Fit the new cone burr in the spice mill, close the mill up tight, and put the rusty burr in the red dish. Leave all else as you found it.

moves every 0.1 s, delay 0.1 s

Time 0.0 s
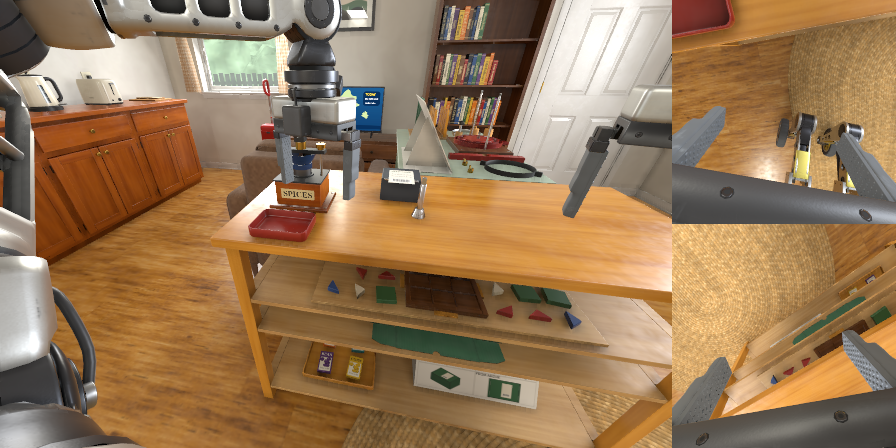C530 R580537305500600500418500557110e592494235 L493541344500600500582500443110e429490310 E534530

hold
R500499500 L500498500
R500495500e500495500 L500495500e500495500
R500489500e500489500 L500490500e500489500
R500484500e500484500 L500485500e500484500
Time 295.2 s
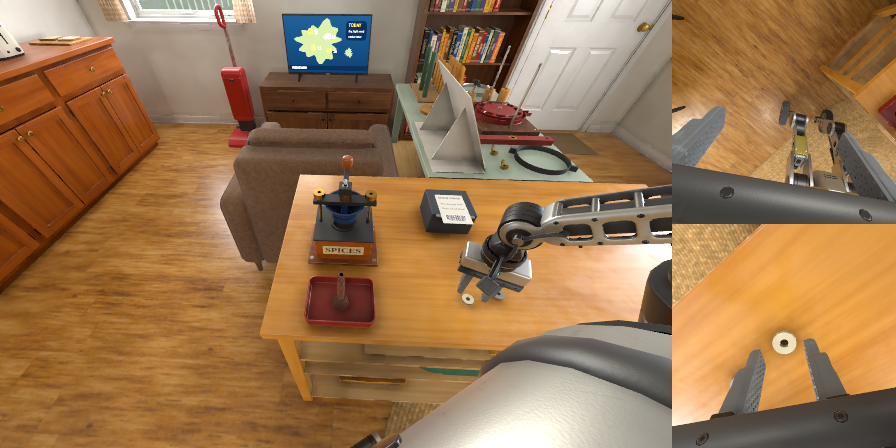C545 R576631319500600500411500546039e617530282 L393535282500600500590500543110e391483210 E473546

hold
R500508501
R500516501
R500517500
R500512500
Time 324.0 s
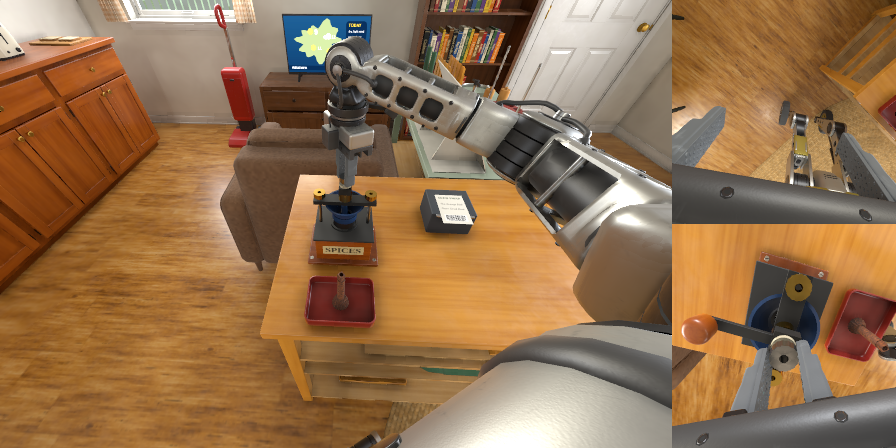C545 R506584361500600500520500402026e566547325 L393535282500600500590500543110e391483210 E473546

R500500500500513500500
hold
R500501500500496500500
R500501500500475500500
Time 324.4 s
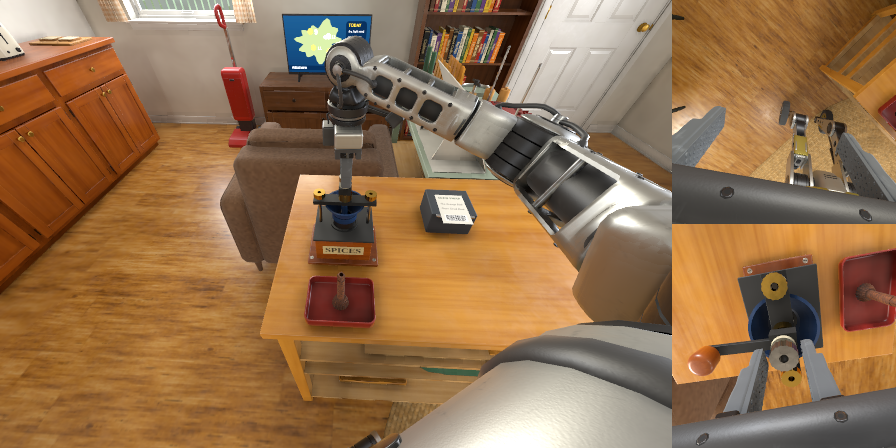C545 R506584361500600500500500400034e566547325 L393535282500600500590500543110e391483210 E473546

R500500500500452500500
R500499500500442500500
R500500500500440500500
R500500500500440500500
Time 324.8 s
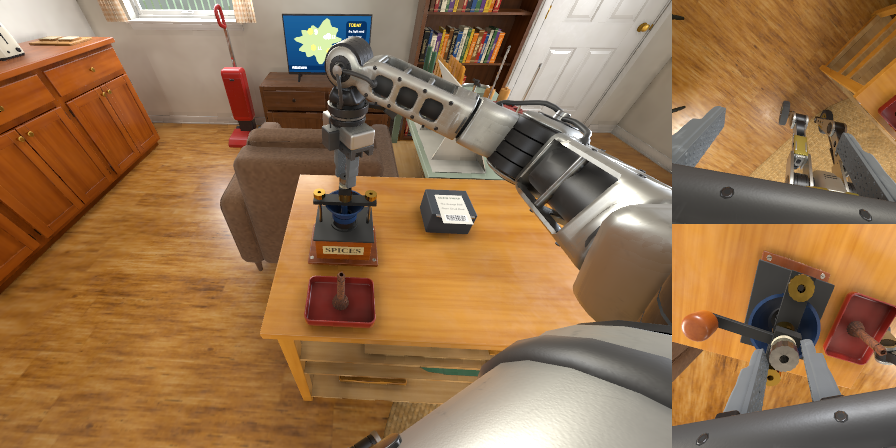C545 R506584361500600500564500423034e567545325 L393535282500600500590500543110e391483210 E473546

R500500500500440500500
R500500500500440500500
R500500500500440500500
R500500500500440500500
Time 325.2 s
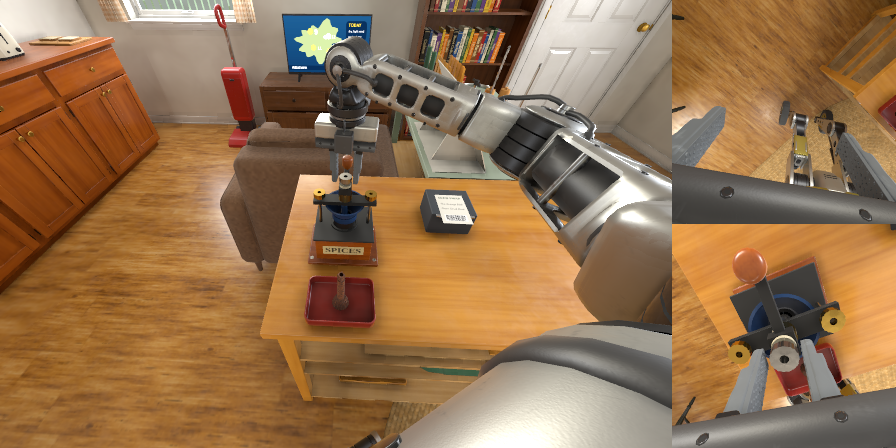C545 R506584361500600500600500502034e567544325 L393535282500600500590500543110e391483210 E473546

R500500500500440500500
R500500500500440500500
R500499500500440500500
R500500500500440500500
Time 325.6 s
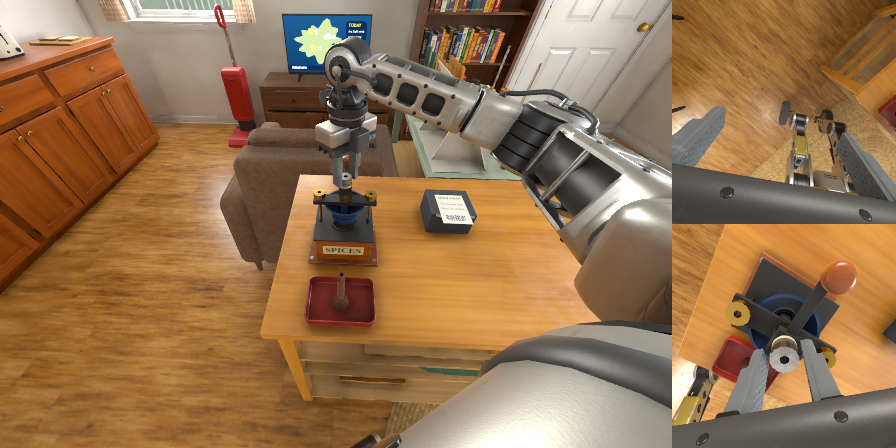C545 R506584361500600500561500579034e567542326 L393535282500600500590500543110e391483210 E473546

R500500500500440500500
R500500500500440500500
R500500500500440500500
R501500500500440500500
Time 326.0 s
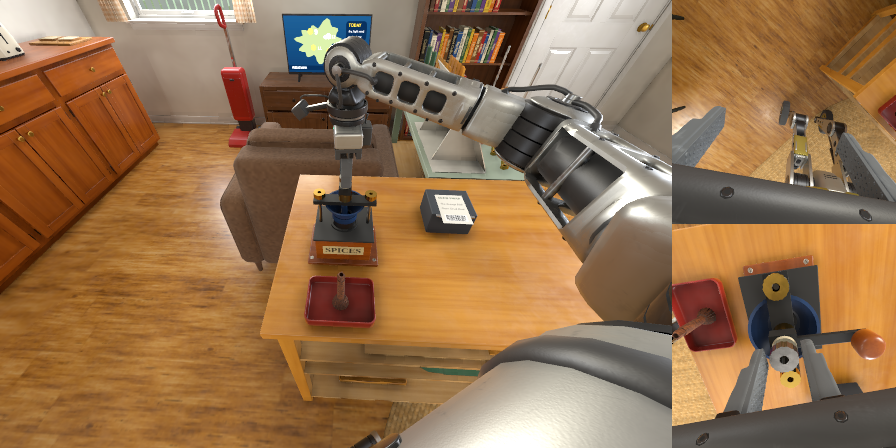C545 R506584361500600500476500597034e568541326 L393535282500600500590500543110e391483210 E473546

R500500500500440500500
R500500500500440500500
R500500500499440500500
R500500500499440500500
